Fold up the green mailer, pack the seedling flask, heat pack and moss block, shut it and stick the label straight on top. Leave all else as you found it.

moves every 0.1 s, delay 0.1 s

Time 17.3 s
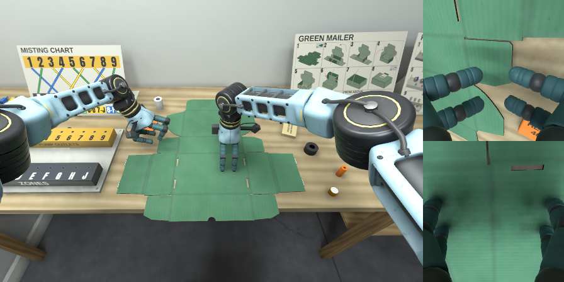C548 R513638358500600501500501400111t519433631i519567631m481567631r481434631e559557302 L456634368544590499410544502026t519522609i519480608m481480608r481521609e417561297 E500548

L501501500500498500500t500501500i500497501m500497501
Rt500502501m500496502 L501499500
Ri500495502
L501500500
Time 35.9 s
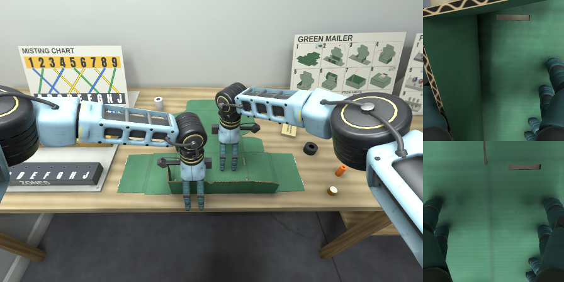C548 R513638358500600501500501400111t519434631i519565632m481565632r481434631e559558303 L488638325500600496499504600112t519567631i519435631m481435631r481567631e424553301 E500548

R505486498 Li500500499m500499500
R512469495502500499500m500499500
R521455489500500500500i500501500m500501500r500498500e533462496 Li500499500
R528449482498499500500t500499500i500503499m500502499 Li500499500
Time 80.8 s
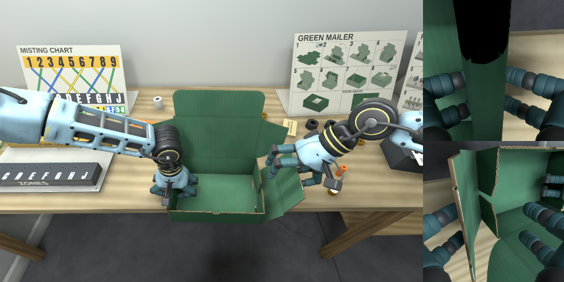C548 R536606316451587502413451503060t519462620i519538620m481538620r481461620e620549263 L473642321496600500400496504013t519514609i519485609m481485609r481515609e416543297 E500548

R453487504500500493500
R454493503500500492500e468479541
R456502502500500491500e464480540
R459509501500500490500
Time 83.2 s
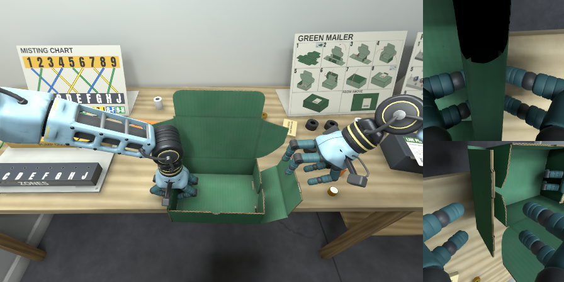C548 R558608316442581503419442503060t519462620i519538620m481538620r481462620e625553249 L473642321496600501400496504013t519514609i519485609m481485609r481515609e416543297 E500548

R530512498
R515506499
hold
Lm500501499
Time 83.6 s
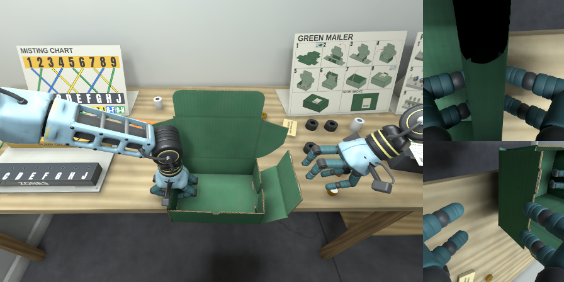C548 R564610316441581502419441503060t519462620i519538620m481538620r481462620e626554245 L473642321496600500400496504013t519514609i519485609m481485609r481515609e416543297 E500548

hold
hold
R496508501501500501500
R491516503501500503500
R484525503500500504500
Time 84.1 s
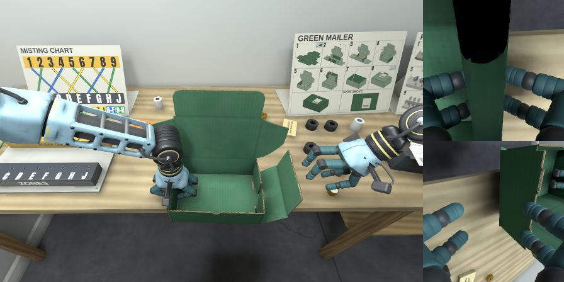C548 R563613316440580503420440503060t519462620i519538620m481538620r481462620e626554246 L473642321496600501400496504013t519514609i519485609m481485609r481515609e417543297 E500548

R477528503500500505500
R469524502500500506500
R462517502501500506500 Lm500501499
R458510501501500505500e493499524
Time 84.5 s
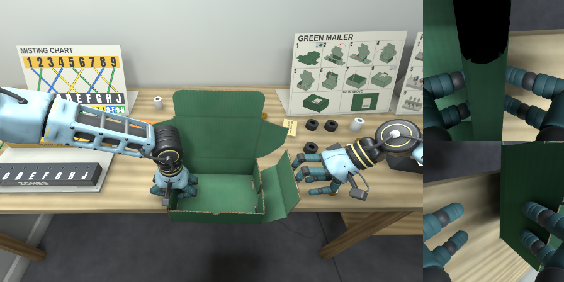C548 R552621317435576502424435503060t519462620i519538620m481538620r481462620e624556252 L473642321496600501400496504013t519514609i519485609m481485609r481515609e416543297 E500548

R455505501 Li500503499
R454502501
R454501500
R455501501500500499500
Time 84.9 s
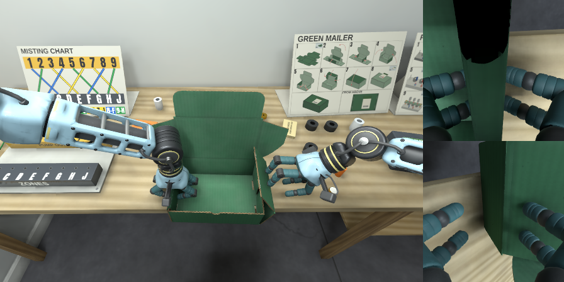C548 R537623318433575502425433502060t519462620i519538620m481538620r481462620e621555261 L473642321496600501400496504013t519514609i519485609m481485609r481515609e417544297 E500548

R457501500500500497500
R467505500500500492500
R478509500500500486500e479485531
R489512500500500481500
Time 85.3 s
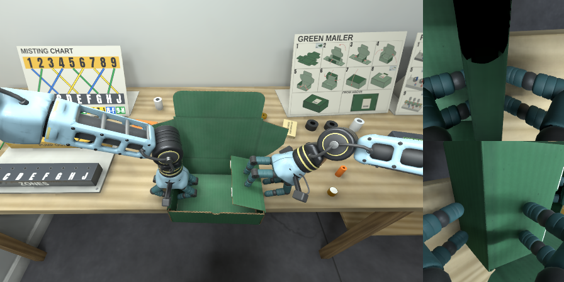C548 R528624318439579502421439502060t519462620i519538620m481538620r481462620e616553271 L473642321496600501400496504013t519514609i519485609m481485609r481515609e417544297 E500548

R495513500500500478500 Li500502498
R500512500499500477500
R502510500499500476500
R504509500499500476500m500501501
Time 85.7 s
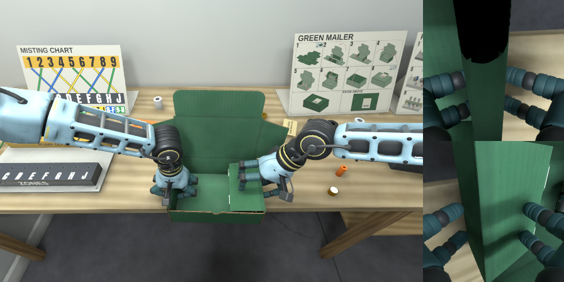C548 R528628318464593501407464503060t519462620i519538620m481538620r481462620e608546280 L473641320496600500400496504013t519514609i519485609m481485609r481515609e417543297 E500548

R504508500500500476500
R505508500500500476500i500500501
R505508500500500476500
R504509500500500478500
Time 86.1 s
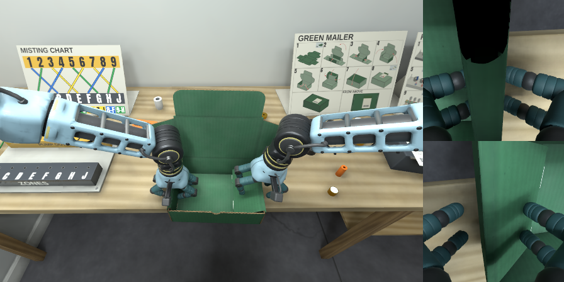C548 R530631318487599501401487503060t519462620i519538620m481539620r481462620e598541288 L474642321496600500400496504013t519514609i519485609m481485609r481515609e417543297 E500548

R503511500499500482500m500499500
R502509500500500488500
hold
hold
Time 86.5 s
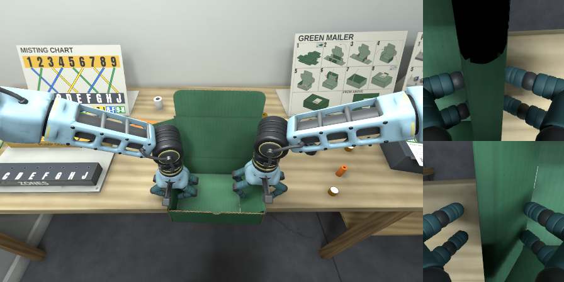C548 R531633318503600501400503503060t519462620i519539620m481539620r481462620e590540292 L474641320496600500400496504013t519514609i519485609m481485609r481515609e417543297 E500548

Rm500499500
Ri500499500
Rm500498500 Li500502499
R500502499t500513490m500499500r500513490
R500504499
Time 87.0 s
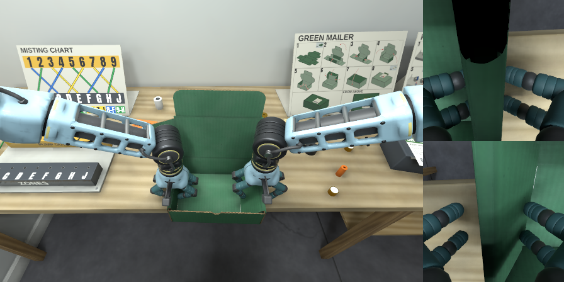C548 R531634318503600501400503503058t519464618i519538620m481538620r481464619e590540292 L474641320496600500400496504013t519514609i519485609m481485609r481515609e417543297 E500548

R500506499t500511491r500512490
R500508499t500508496r500509495
R500508500t500510498r500509497
R501508500500500499500t500511499r500510499
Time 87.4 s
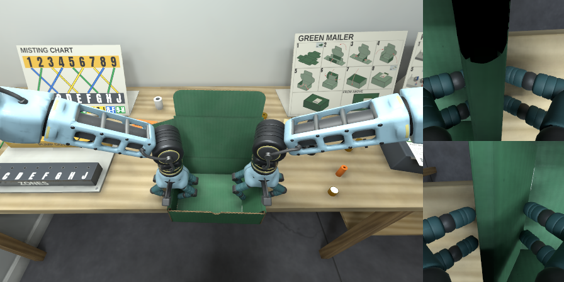C548 R531636318503600501400503503043t519479609i519538620m481538620r481478610e590541293 L474641320496600500400496504013t519514609i519485609m481485609r481515609e417543297 E500548

R501508500t500502499i500496499m500496499r500502498
R501508500t500498499i500492499m500492499r500501498
R500506499
R500504500t500502499i500489494m500489494r500504499
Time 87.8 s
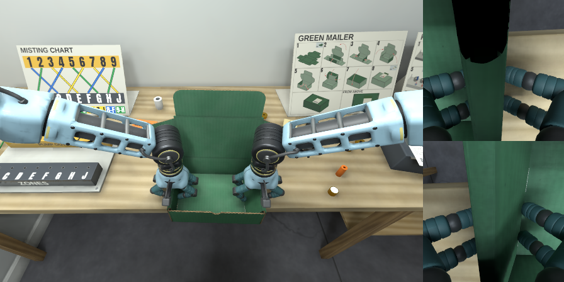C548 R532638318504600500400504503035t519481608i519533619m481532619r481482607e589542293 L474641320496600500400496504013t519514609i519485609m481485609r481515609e417543297 E500548

Rr500504499e500506501
Rt500504499i500493495m500493495r500504499
R501499500i500494496m500494496r500503499e504506499
R501498499t500502499i500494496m500494496r500504499e503504499
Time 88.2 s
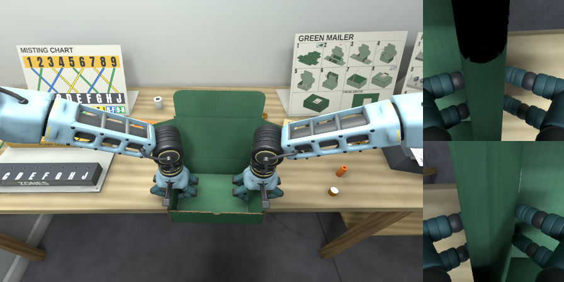C548 R532639318504600500400504503026t519485607i519528615m481528615r481485607e589543293 L474642320496600500400496504013t519514609i519485609m481485609r481515609e417543297 E500548

Rt500503499i500493496m500493496r500504498e503504499
R500497500i500492496m500492496r500504498 Li500503498
Rt500503499i500492496m500492496r500505498
R501497500i500491496m500491496
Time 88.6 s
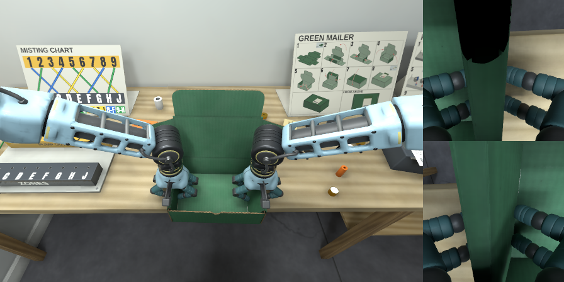C548 R532638318504600500400504503024t519486607i519527614m481526614r481487607e590544293 L474642320496600500400496504014t519514609i519485609m481485609r481515609e417543297 E500548

Ri500490496r500506497
R500497499t500503498i500490495m500490495r500506496
R500497499i500489495m500489495r500506496
R500497500t500503498r500507496 Lm500502499
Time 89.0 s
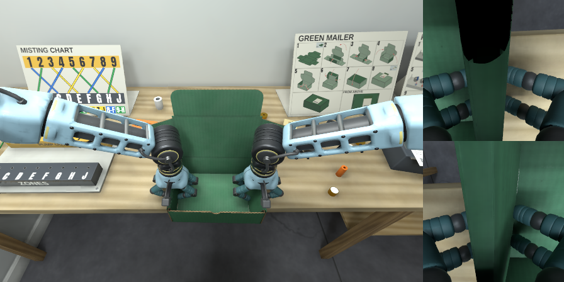C548 R532638318504600501400504503021t519487606i519524613m481524613r481488606e591544293 L474642320497600500400497504014t519514609i519485609m481485609r481515609e417543296 E500548

R500497500t500503498r500507496
Rt500503498i500491496m500491496
R499497499t500503498r500507495
Rt500503498i500492496m500492496r500507495
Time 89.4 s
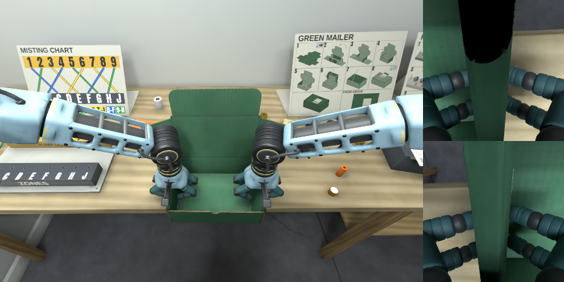C548 R532637318504600501400504503015t519489606i519521612m481520612r481489605e591544293 L473642320497600500400497504014t519514609i519485609m481485609r481515609e416543296 E500548

Rt500504497i500492495m500492495r500508494 Lm500503499
R499499500i500492495m500492495 Li500504498
Rm500492495r500508494
Rt500504497i500493496r500508494
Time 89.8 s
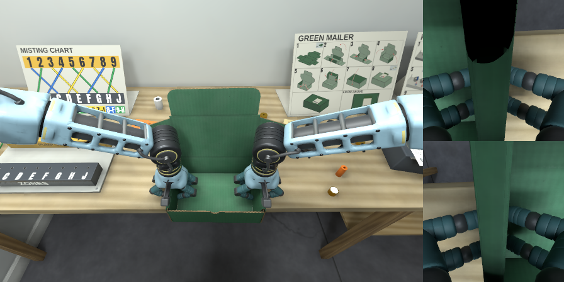C548 R532637318504600500400504503012t519490605i519518611m481518611r481491605e591544293 L473642320498600500400498504014t519514609i519485609m481485609r481515609e416543296 E500548

Ri500493496m500493496
Rt500504496i500493496m500493496r500508493
Ri500494497m500494497
Rt500511495i500492491m500492491r500514492
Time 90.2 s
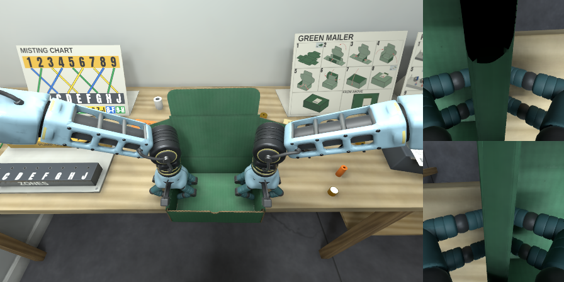C548 R532637318504600500400504503008t519491605i519516610m481516610r481492604e591544293 L473642320498600500400498504014t519514609i519485609m481485609r481515609e416544296 E500548

Rt500510496i500494493m500494493r500513494
Rt500508497i500496495m500496495
Rt500505498i500499498m500499498r500508496
Rt500502499i500502499m500501499r500505497
